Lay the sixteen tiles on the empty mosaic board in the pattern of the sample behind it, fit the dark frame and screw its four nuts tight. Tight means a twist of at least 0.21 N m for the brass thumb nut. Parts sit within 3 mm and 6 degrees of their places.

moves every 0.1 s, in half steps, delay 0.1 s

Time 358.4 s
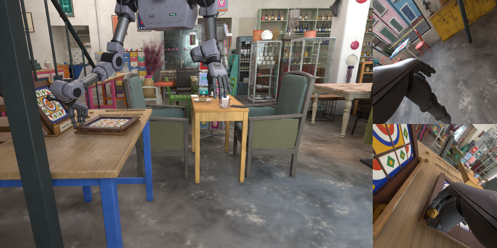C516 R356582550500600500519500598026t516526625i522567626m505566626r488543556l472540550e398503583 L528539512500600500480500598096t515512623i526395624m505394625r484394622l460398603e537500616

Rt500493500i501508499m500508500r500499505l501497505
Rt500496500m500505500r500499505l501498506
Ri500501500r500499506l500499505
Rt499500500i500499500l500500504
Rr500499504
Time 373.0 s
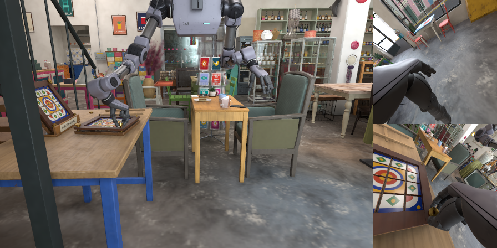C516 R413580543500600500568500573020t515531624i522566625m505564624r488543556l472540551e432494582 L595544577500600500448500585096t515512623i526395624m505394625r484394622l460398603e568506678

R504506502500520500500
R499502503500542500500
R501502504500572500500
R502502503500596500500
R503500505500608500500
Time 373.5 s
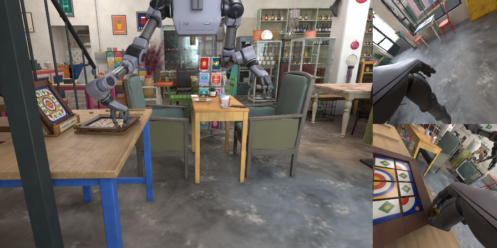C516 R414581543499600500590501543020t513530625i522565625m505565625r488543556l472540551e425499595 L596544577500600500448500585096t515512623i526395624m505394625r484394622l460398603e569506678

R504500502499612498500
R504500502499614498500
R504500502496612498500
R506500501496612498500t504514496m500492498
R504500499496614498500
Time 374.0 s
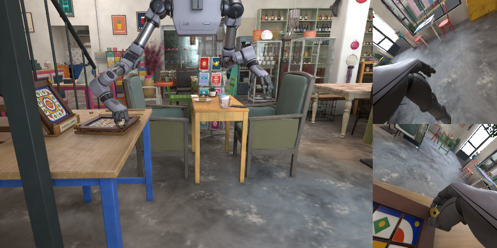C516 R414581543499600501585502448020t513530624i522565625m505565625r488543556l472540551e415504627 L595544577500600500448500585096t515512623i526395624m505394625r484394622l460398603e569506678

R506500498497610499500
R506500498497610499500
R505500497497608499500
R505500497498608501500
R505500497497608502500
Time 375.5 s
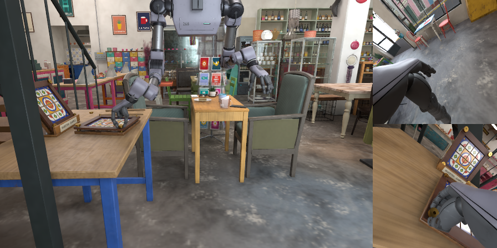C516 R414582542500600500405501533020t514530624i522565625m505564625r488543556l472540551e454512609 L596544577500600500448500585096t515512623i526395624m505394625r484394622l460398603e568506678

R496498498500612500500
R496498498502610499500
R496498498502606499500
R496498498503580501500
R497498499503546501500
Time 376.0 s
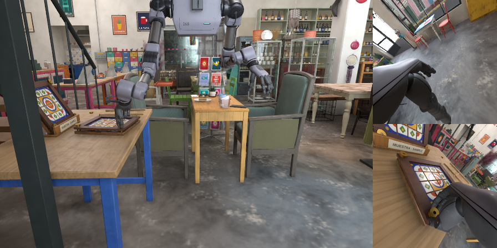C516 R414582542500600500471500596020t514530624i522565625m505564625r488543556l472540551e447500586 L596544577500600500448500585096t515512623i526395624m505394625r484394622l460398603e568506678

R497498499500520500500
hold
hold
hold
R497498499t503510498i500495499m500496499
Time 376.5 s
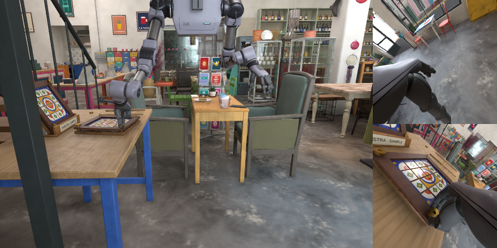C516 R414582542500600500484500599020t515530624i522565625m505564625r488543556l472540551e446499584 L596544577500600500448500585096t515512623i526395624m505394625r484394622l460398603e568506678

R497496499t501502500i500499500m500499500
R500496500t500499500i500501500m500501500
R501494502500496500500
R501492502500478500500t500500499i500501500
R501492502500456500500t500499500i500501500m500501500
R501494502500424500500t500497500i500504500m500504500
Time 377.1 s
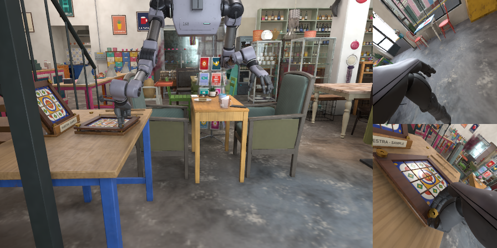C516 R414580542500600500474500597024t514528624i522567625m505566626r488543556l472540551e448502589 L595544577500600500448500585096t515512623i526395624m505394625r484394622l460398603e568506678

R500496500500400500500t500495500m500505500r500498504l500499503
R501500502500390500500r500499505l501498505
R500502500500386500500r500499505l501498507
R500502500498386501500r500499506
R500500500498382501500t501500500l500500504
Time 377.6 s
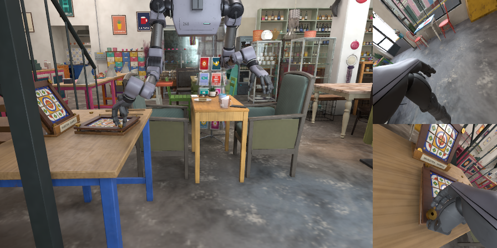C516 R414580542501600500409501540033t514523624i523571625m505571626r488542561l473538557e453513613 L596544577500600500448500585096t515512623i526395624m505394625r484394622l460398603e568506678

R500500500498384501500r500499504l500500502
R499500498498386501500
R499500498498384501500
R500500500497382499500
R500500500499382498500
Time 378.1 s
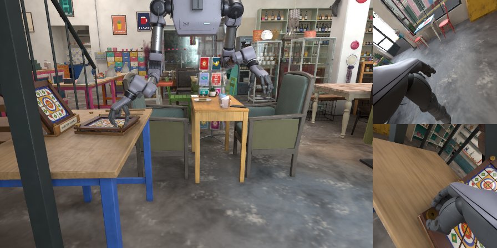C516 R414580542499600501418500443033t515523624i523571625m505571626r489540566l473538559e446515637 L596544577500600500448500585096t515512623i526395624m505394625r484394622l460398603e569506678

R500500500499384498500
R501498497498390497500
R500498500498392497500
R499498498498394497500
R499498498499396498500
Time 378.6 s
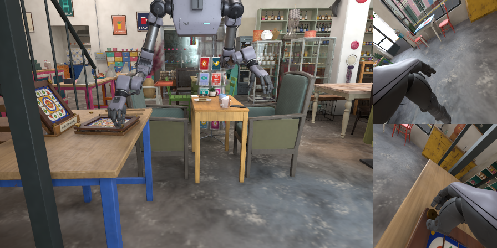C516 R414580542499600501502501400033t515523624i523571625m505571626r489540566l473538559e425509642 L596544577500600500448500585096t515512623i526395624m505394625r484394622l460398603e569506678

R499500498501392497500
R500500500502388496500
R499500498501388494500
R501500497499394496500
R501502497501416497500
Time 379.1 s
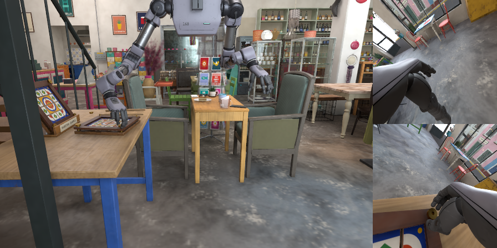C516 R414581542499600500583501445033t515523624i523571625m505571626r489540566l473538559e414503623 L595544577500600500448500585096t515512623i526395624m505394625r484394622l460398603e568506678

R502504499501450497500
R501504502503478498500
hold
hold
R499500498500500500500
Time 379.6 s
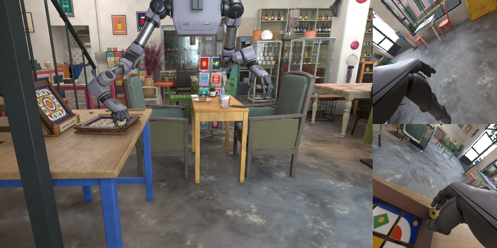C516 R414581542500600500597500474033t515523624i523571625m505571626r489540566l473538559e416503615 L596544577500600500448500585096t515512623i526395624m505394625r484394622l460398603e568506678

hold
R500500500
Rt500499500m500499500
Rt500503500i500496500m500496500
Rt500504500i500495500m500494500
Rm500494500
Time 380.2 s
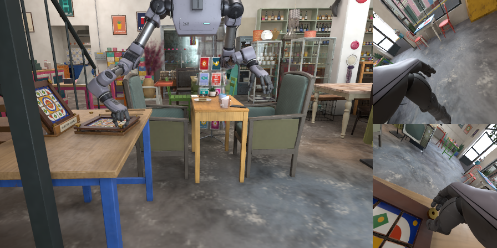C516 R414581542500600500597500474028t515525624i522568625m505568626r489540566l473538559e417503615 L596544577500600500448500585096t515512623i526395624m505394625r484394622l460398603e568506678

Rt500504500i500495500m500494500
Rt500499500i500495500m500494500
Ri500495500m500494500
Rt500503500i500499500m500498499
Rt501511498i500498499m500497498r500500498l500500498
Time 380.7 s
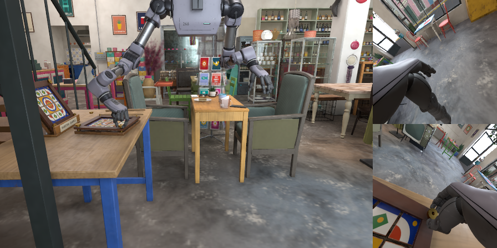C516 R415581542500600500597500474023t515524624i522563626m505561626r489540566l473538559e417503615 L596544577500600500448500585096t515512623i526395624m505394625r484394622l460398603e568506678

Rt501517496i500495498m500496497r500500497
Rm500494497l500500497
R500500500500512500500i499492498m500492497r500500497
R502498499500534500500r500500497l500500498
R502498499500562500500l500500498
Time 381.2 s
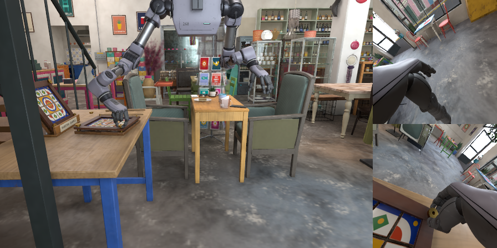C516 R414581542500600500594500465020t515528624i522563625m505562626r489540561l473538556e416503618 L596544577500600500448500585096t515512623i526395624m505394625r484394622l460398603e568506678

R502500499500592500500r500500497l500500498
R501500497498608501500
R502500499498612501500r500501497l500501498
R500500500497610499500
R499500498497608499500
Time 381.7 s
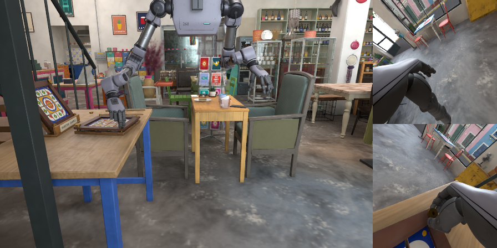C516 R414581542500600501532501405020t515528624i522563625m505562626r488541557l473538553e420507639 L596544577500600500448500585096t515512623i526395624m505394625r484394622l460398603e568506678

R499500498498606501500t502515496r500501499l500501498
R502500499499604503500
R502500499499604503500
R502500499499610503500
R499500498501614504500
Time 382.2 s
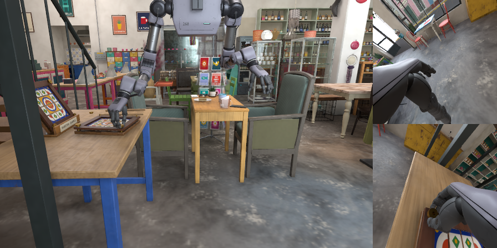C516 R414581542502600500442501419020t515528624i522563625m505562626r488542556l472539551e441514641 L596544577500600500448500585096t515512623i526395624m505394625r484394622l460398603e568506678

R499500498502616503500
R500500500501616502500
R500500500501616502500
R500500500502616503500
R502500499504618502500
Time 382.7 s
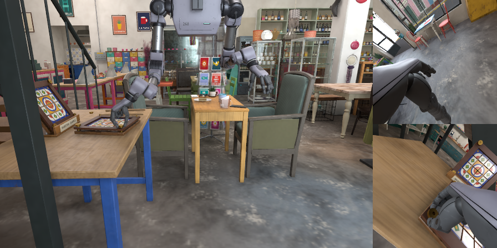C516 R414581542501600499400501508020t514528624i522563625m505562626r488542556l472539551e453515620 L596544577500600500448500585096t515512623i526395624m505394625r484394622l460398603e568506678

R502498499503616501500
R502498499502614499500
R502498499502614499500
R502498499503610498500
R502498499503600498500
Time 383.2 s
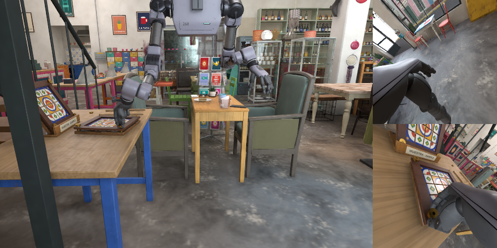C516 R414582542500600499452501588020t514528624i522563625m505563626r488542556l472539551e450505593 L596544577500600500448500585096t515512623i526395624m505394625r484394622l460398603e568506678

R502498499503568498500t504514497r500501499l500501500
R503498498502538499500
hold
hold
hold
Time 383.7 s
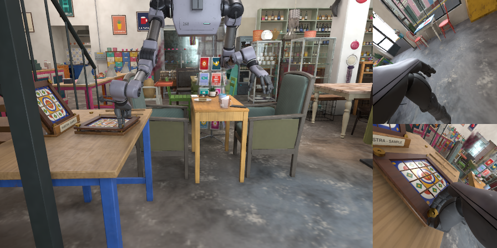C516 R414581542500600500484500599020t516528624i522563626m505563626r488543556l472540551e446500585 L596544577500600500448500585096t515512623i526395624m505394625r484394622l460398603e568506678

Rt501506499i500496499m500496499
Rt499500500i500499500m500500501
Rt500499500i500501500m500501500
R502498499500496500500
R500494500500478500500t500499500i500501500m500501499
R500492500500456500500t500498500i500501500m500501500
R500494500500426500500t500495499i501505499m500506499r500499501l500500501
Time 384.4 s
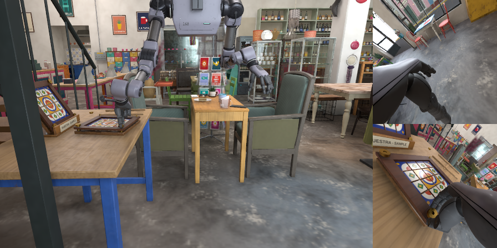C516 R414580542500600500469500595025t516526625i522566626m505565626r488543556l472540551e448502589 L596544577500600500448500585096t515512623i526395624m505394625r484394622l460398603e568506678

R500498500500402500500t500495500i501506499m500507499r500499505l500499504
R501500502500390500500t499498500i500504499m500505499r500497506l500499504
R499500503501388502500r500497507l500499504
R498500501498388501500r500499505l500499504
R500502500498386501500r500500504l500499504
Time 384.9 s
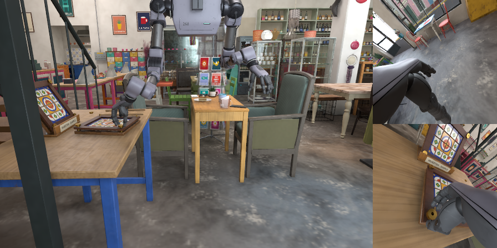C516 R414580542501600501405501532034t515522624i523571625m505571625r489540563l473539556e454513612 L596544577500600500448500585096t515512623i526395624m505394625r484394622l460398603e568506678

R501502502498386501500l500499503
R501502502498388501500
R500500500497386499500r500500501
R498500501497388499500
R498500501499388498500
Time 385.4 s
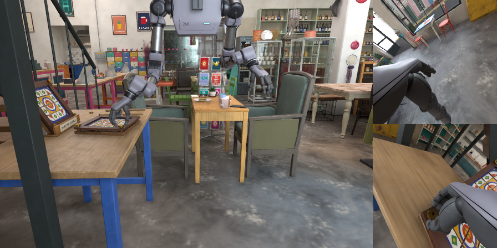C516 R414580542500600501422500438034t515523624i523571625m505571625r489540566l473538559e446515636 L596544577500600500448500585096t515512623i526395624m505394625r484394622l460398603e569506678

R500500500499386498500
R499498498499390498500
R499498498498392497500
R499500498498394497500
R499500498498394497500
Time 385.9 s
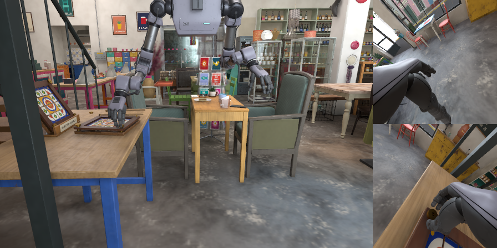C516 R415580542499600501507501400034t515523624i523571625m505571625r489540566l473538559e426509643 L596544577500600500448500585096t515512623i526395624m505394625r484394622l460398603e569506678

R498500501501390497500
R500498500501390497500
R499500498501390497500
R499502498502400496500
R500502500502424496500
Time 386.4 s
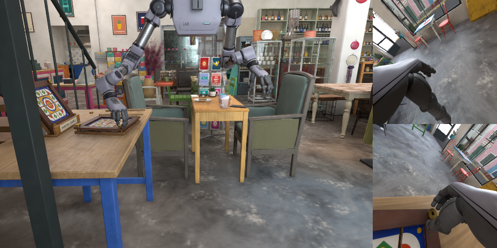C516 R414581542498600500585501448034t515523624i523571625m505571625r489540566l473538559e415503624 L596544577500600500448500585096t515512623i526395624m505394625r484394622l460398603e568506678

R500504500502456496500
R499504503501482497500
R500502500502494499500
hold
hold
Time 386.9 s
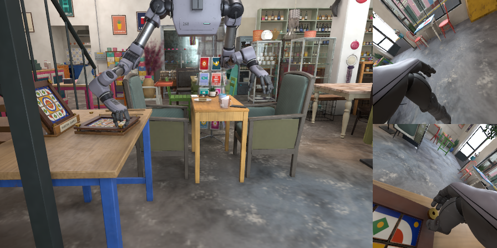C516 R414581542500600500594500467034t515523624i523571625m505571625r489540566l473538559e416503617 L596544577500600500448500585096t515512623i526395624m505394625r484394622l460398603e568506678

Rt500501500m500499500
Rt500505500i500497500m500496500
Ri500496500m500495500
Rt500505500m500495500
Rt500500499i500496500m500495500
Rt500499500i500497500m500495500
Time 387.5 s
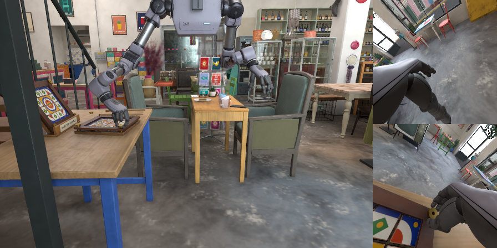C516 R414581542500600500594500466025t515527625i522567625m505566625r489540566l473538559e416503617 L596544577500600500448500585096t515512623i526395624m505394625r484394622l460398603e568506678

Rt500499500i500496500m500495500
Ri500496500m500495500
Rm500499500
Rt500503499i500501500m500499499
Rt501508498i500499499m500497498r500500499
Rt501512498i500496499m500495498r500500497l500500497
R500500500500502500500t501513497i500494498m500493497
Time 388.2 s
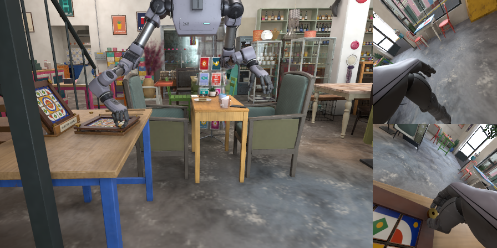C516 R414581542500600500594500466021t515527624i522564625m505562625r489540565l473538559e416503617 L596544577500600500448500585096t515512623i526395624m505394625r484394622l460398603e568506678

R500500500500516500500r500500497
R502500499500538500500t501513497i499493498m500492497r500500497l500500498
R502500499500568500500t502513497l500500498
R502500499498594501500t502514496r500500497l500500498
R500500500498608501500r500501497l500501498
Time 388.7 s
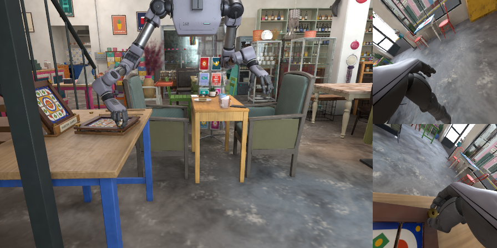C516 R414581542499600501571501430019t515528624i522563625m505561625r489540561l473538555e415504629 L595544577500600500448500585096t515512623i526395624m505394625r484394622l460398603e569506678

R500500500497610499500l500501498
R502500499497606499500r500501497l500501498
R502500499498604501500
R502500499498606501500
R502500499499606503500r500501499l500501499
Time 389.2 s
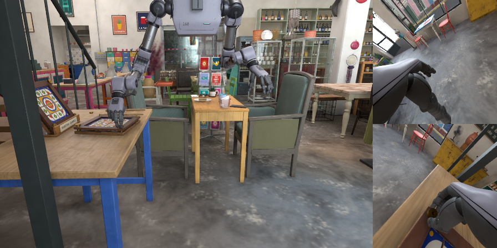C516 R414581542501600501485501401019t514528624i522563625m505561625r488541557l473539552e430511643 L596544577500600500448500585096t515512623i526395624m505394625r484394622l460398603e568506678

R502500499499608503500
R503500498499610503500
R502500499499612503500
R502500499501614502500
R502500499501614502500
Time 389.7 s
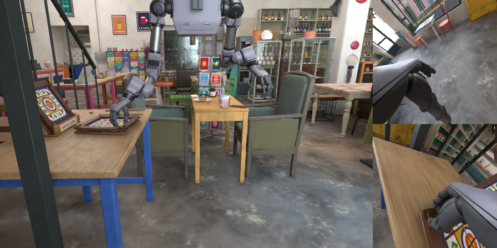C516 R414582542501600499410501457019t514528624i522563625m505561625r488542556l472540551e449516633 L596544577500600500448500585096t515512623i526395624m505394625r484394622l460398603e568506678

R502500499501614502500
R503500498503614501500
R502500499503612501500
R503498498503614501500
R502498499503612501500
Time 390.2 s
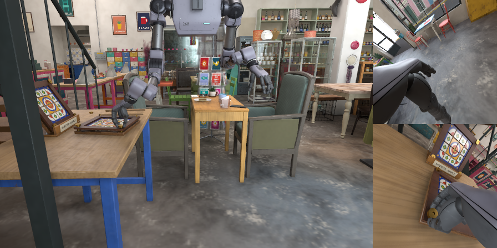C516 R414582543500600498415501553019t514528624i522563625m505561625r488542556l472540551e453512607 L596544577500600500448500585096t515512623i526395624m505394625r484394622l460398603e568506678

R501498497504614499500
R501498497503608498500
R501498497502586499500t504514497r500501500l500500499
R501498497502558499500
R501498497502528499500
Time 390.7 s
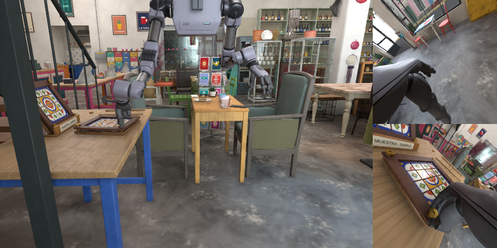C516 R414582542499600500480500598019t515528624i522564625m505561625r488543556l472540551e447500586 L596544577500600500448500585096t515512623i526395624m505394625r484394622l460398603e568506678

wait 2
Rt502510497m500494498
Rt501504499i500497499m500498499
Rt500499500i500501500m500501500
R501496497499496498500
R500494500500478500500t500499500i500501500m500501500
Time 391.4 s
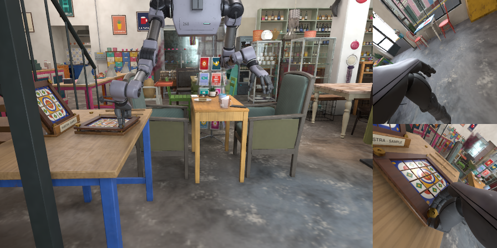C516 R414581542500600500483500599022t515527624i522566625m505563626r488543556l472540550e447500585 L596544577500600500448500585096t515512623i526395624m505394625r484394622l460398603e568506678

R500492500500456500500t500499500
R500494500500426500500t500497500i500502500m500502500
R500496500500402500500t500495500i501506500m500507499r500499502l500499502
R500498500500390500500t500496500i501506500m500508499r500499505l501498505
R500500500500388500500t500498500i500503500r500499505l501498507
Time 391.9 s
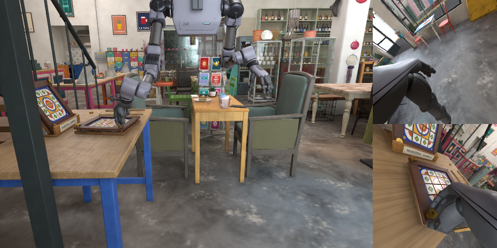C516 R414580542501600500425501566032t515523624i523571625m505569625r488542558l473539552e452509602 L596544577500600500448500585096t515512623i526395624m505394625r484394622l460398603e568506678

R500502500500388500500m500502500r500499505
R500502500499386503500r500499505l500500504
R500500500498386501500i500499500r500498504
R501500502498388501500m500499500r500499503
R500500500497384499500l500500501
